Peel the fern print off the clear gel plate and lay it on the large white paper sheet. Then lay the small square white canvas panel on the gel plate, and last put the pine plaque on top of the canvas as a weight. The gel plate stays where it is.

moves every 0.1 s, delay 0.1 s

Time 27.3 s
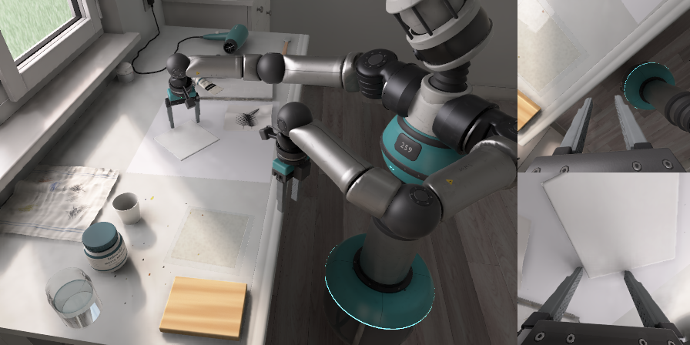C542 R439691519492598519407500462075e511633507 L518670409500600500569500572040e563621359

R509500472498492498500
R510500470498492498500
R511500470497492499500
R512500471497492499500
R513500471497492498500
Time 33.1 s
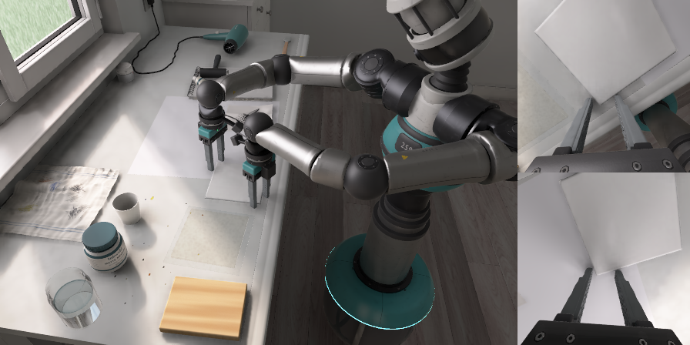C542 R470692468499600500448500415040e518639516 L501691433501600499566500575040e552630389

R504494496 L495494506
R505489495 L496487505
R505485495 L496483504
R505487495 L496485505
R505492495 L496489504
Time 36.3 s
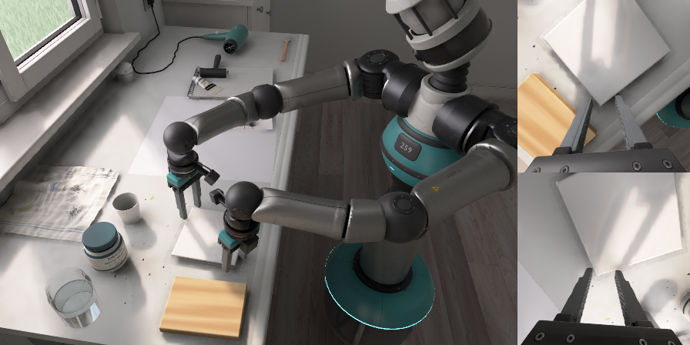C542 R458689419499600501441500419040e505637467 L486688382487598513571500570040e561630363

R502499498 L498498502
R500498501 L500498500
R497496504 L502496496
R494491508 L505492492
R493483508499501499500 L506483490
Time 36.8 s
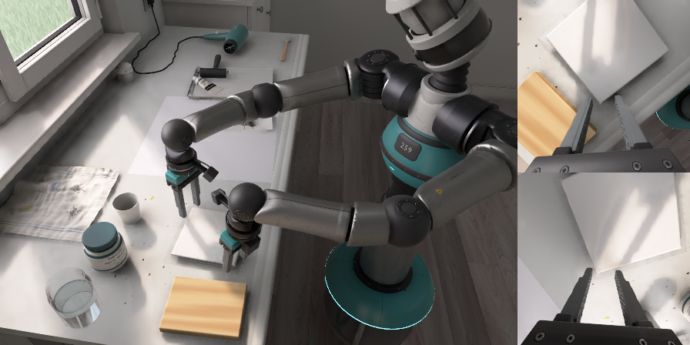C542 R457688420500600500443500418040e504636468 L487687381486598514571500571040e562630361

R494475504498502499500 L506476489501500501500
R497471494495506497500 L506473483503499503500
R500472482492510495503 L505473476505499505504
R503480469489515493500 L505479468508498508500
R505489460485519491500 L504487462510497511504
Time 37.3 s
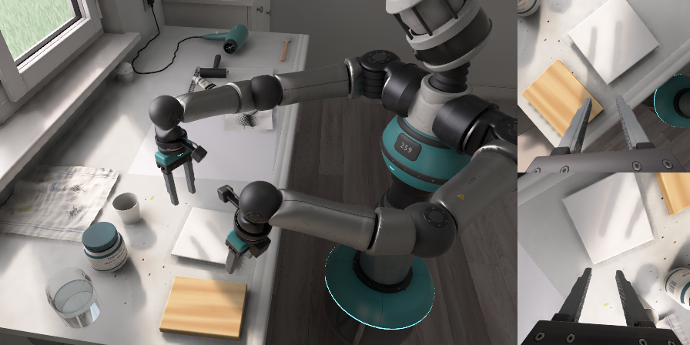C542 R455674417505599490433496425043e504629465 L490674372480596519570500571044e568626353

R505495456484520491500 L504494456511497513500
R504497455484521491505 L504498455512497513500
R504498455483521491500 L504503457511497512500
R504500456483520491500 L503508462510498511503
R503504458484519491500 L503514469508498509500
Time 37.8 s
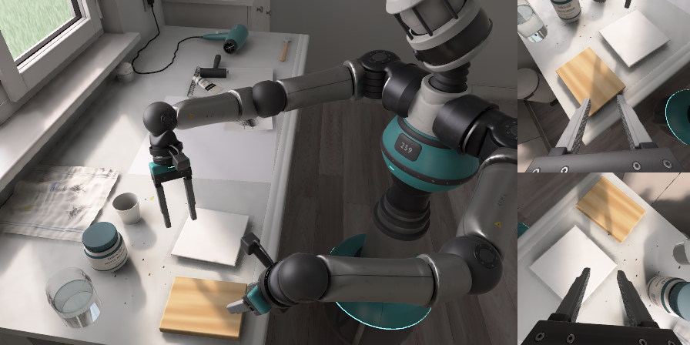C542 R458672393512590458409493458048e505628456 L492672349458583537566500575050e582631340

R502509461486518492500 L503519476506498507500
R501515468488515493500 L501517485504499505500
R501519475490512495500 L500511492
R501517483493508497500 L500505497500500501500
R500511490496505498500
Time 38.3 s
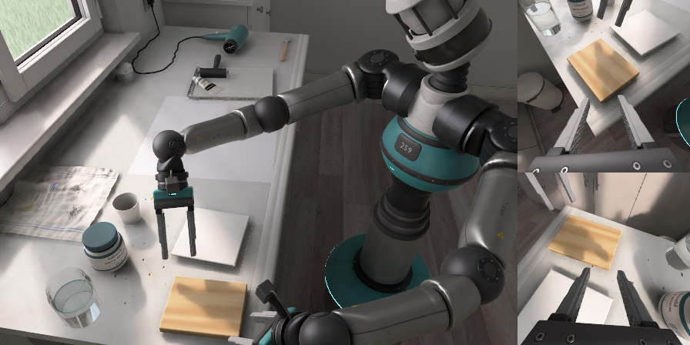C542 R459679375508576436401499486048e507637454 L492680339449575543565500576050e585637339

R500505495
hold
hold
hold
R501505499501500500500 L499505501500499499500
R502511498502499501500 L497511503499499498500
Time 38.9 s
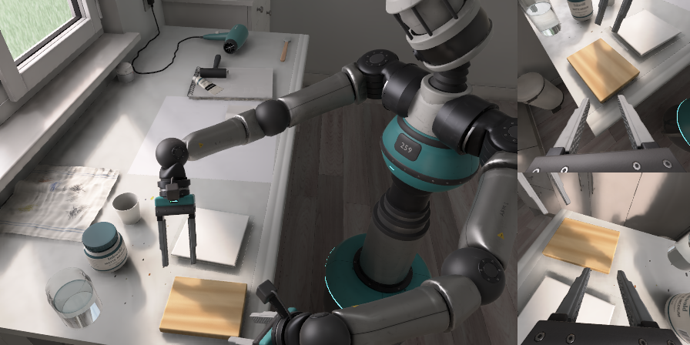C542 R459681373507575434401500490048e508640454 L492680339449575543564500576050e586638339

R503517496504499501500 L495517505498499497500
R503519496505499501500 L494519505497499496500
R502515497 L496517503
R501511499 L498512502
R500508500 L500509501
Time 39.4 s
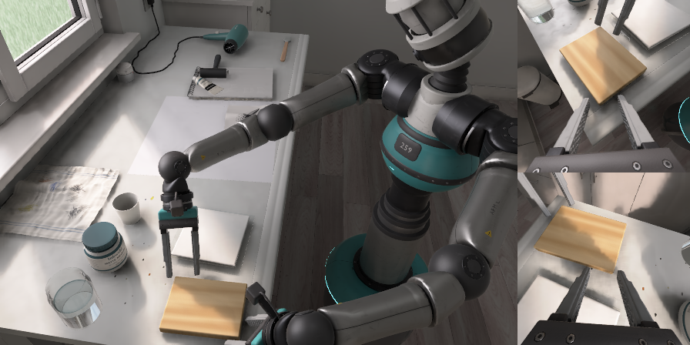C542 R460689372507578438401500488048e510640449 L490688341452579540563499577050e582639342

R500505500 L500505500
R500502500 L500504500
hold
hold
R500501500501500500503 L500503500
R500501499501500500503 L500502500
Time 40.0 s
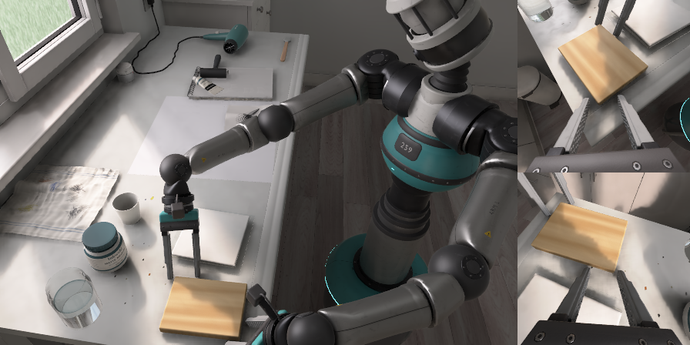C542 R460690372507578438401500488048e510641449 L490689341452578539563500577050e582640342

R502500498500500500503 L499501501
R503500496 L497500503
R504500495500500500503 L495500505
R505500494 L494500506
R505500495 L496500505
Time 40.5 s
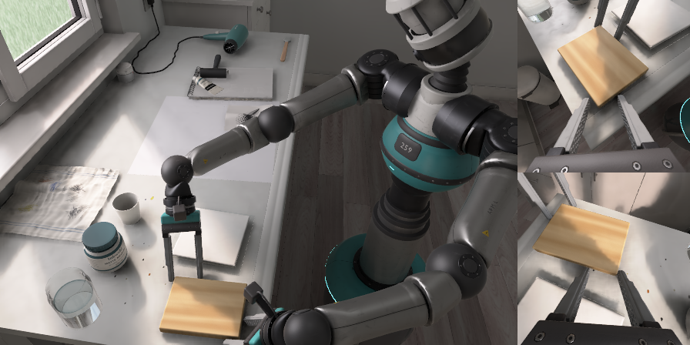C542 R462690370507579439401500488051e510641449 L489689343452579539563500577050e581640343

R505500495 L496500504
R505498495 L496498504
R505496495499499499497 L496495504
R505490495 L496490505
R505485495 L496485505
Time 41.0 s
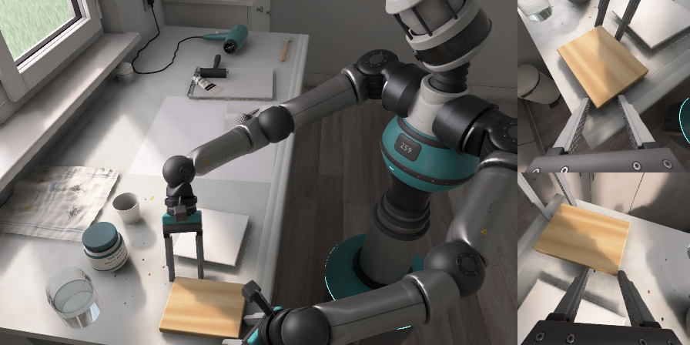C542 R462690370506579439401500490051e510642450 L489688342453579539563500578051e580639343

R504484495 L496484505
R504485495 L495484505
R505488495 L496487505
R505492495 L496490505
R505495495
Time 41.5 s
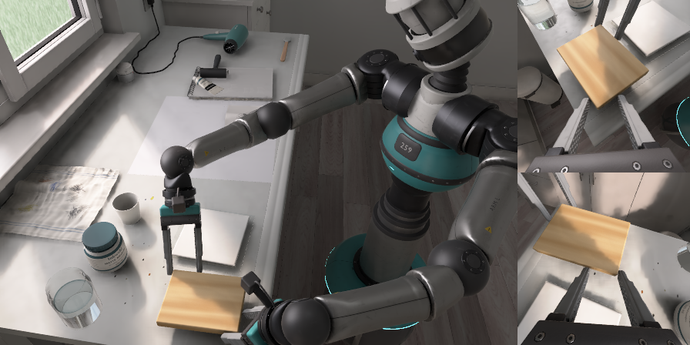C542 R462683370506579439401500489051e509640451 L489682342453580538563500578051e581637342

hold
hold
hold
R506496499e501506502 L495495511
R507494505 L493493518501501501500
R507493516499499499500 L493490529501502502500
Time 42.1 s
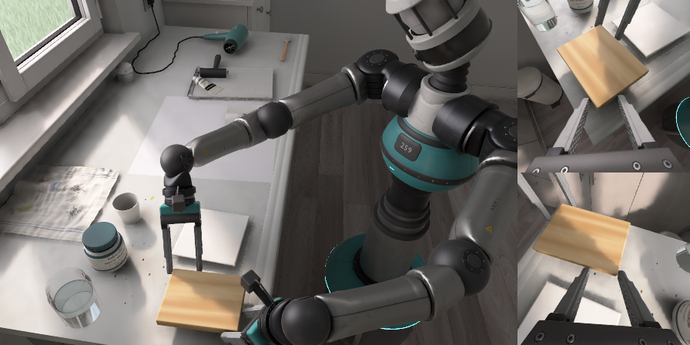C542 R462682371506579439401499490051e509640452 L489682343453580538563499578051e581636342

R507491525498500499500 L492488538501502502500
R508492532498500499500 L493490545501503502500
R508494537498500498500 L493491549502503502500
R509497539498500498500 L493494551502503502500
R509499539498500499500 L493496552502503502500
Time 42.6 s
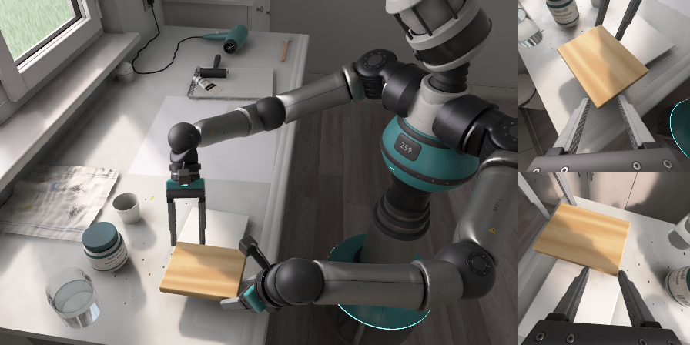C542 R462679388503580439400499494052e507647471 L488678359455580539565500576051e582637341

R508500537498500499500 L493498551502503502500
R508501534498499498500 L493499548502503502500
R509505528498499498500 L494503543
R508508522 L494505537502502502500
R508510513499498498507 L494507528
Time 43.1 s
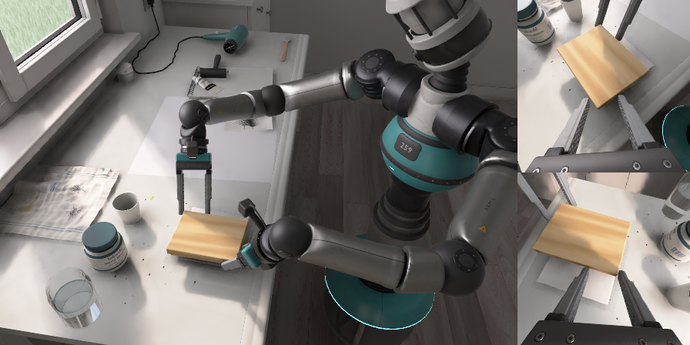C542 R463680411500579439400498498052e511650492 L488679381457580541569500573051e580639344

R508510506 L494507522
R508509499 L495506515
R508507495 L495504511
R508505493 L495502509
R508503492 L495500508
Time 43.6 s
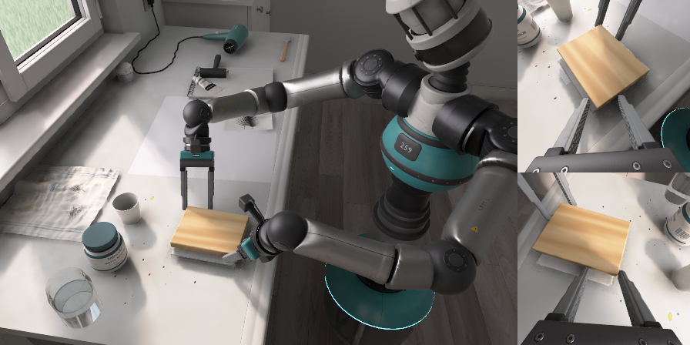C542 R463685418499580440400499499052e513651497 L487684387458580542570500572051e578641346

L495498508
hold
R508500492
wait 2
L495497508
R508500492
R508501492 L495498508
R507501492
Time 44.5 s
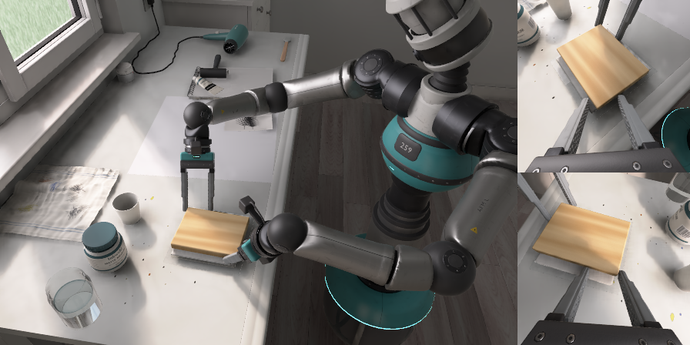C542 R463686418499580440400499499052e513652498 L488685387458580542570500572051e578642346

R506501493 L496498506
R505502495 L497498505
R502501498498498499500 L499498502
R500500501 L501497499
R497496505 L503493495
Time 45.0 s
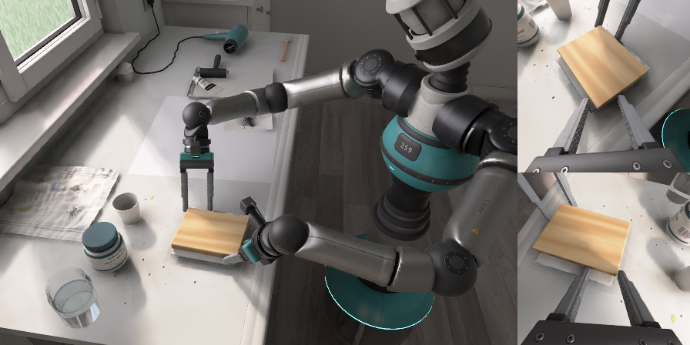C542 R463686418501579438400499498050e513652497 L488685387457579543570500572051e579642345

R493491508 L506488492501500501500
R492482510500500500503e497494498 L509480491
R493475511500500500512 L511473490500500500513
R495469513 L516468489
R498467517500500500514 L521468489500500500525
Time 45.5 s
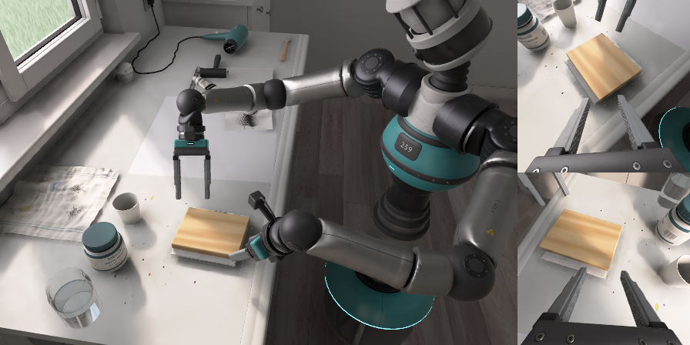C542 R460678423502579438400500497061e512649497 L492675383456579543570500572055e583639341

R501467519 L524470489
R501472519500500500510 L524474490501500500512
R501480514 L518481492
R501488509 L512489495
R501494504 L505495498
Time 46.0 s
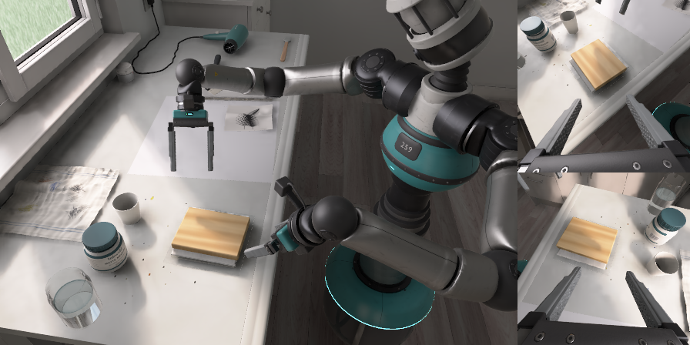C542 R460664432502579438400499497080e511642502 L504662378455578543570500572080e593633334

hold
hold
hold
hold
hold
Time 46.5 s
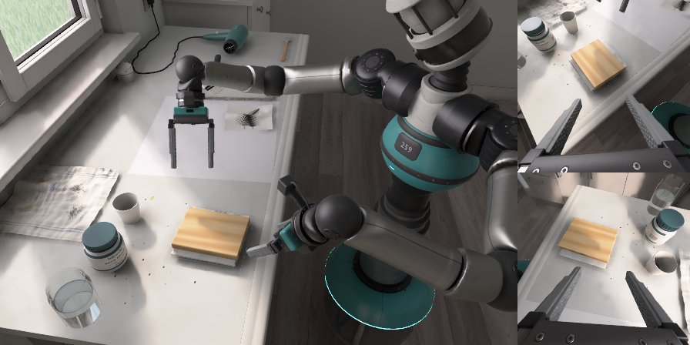C542 R460663432502579438400500497080e511642503 L504661377456578543570500572080e594632334

hold
hold
hold
hold
hold
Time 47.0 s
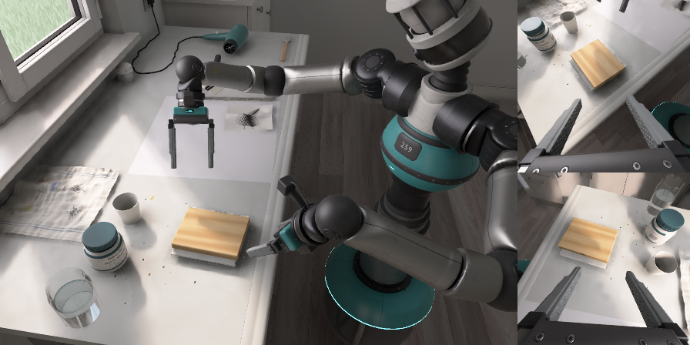C542 R460663432502579438400500497080e511642503 L504661377456578543570500572080e594632334

done
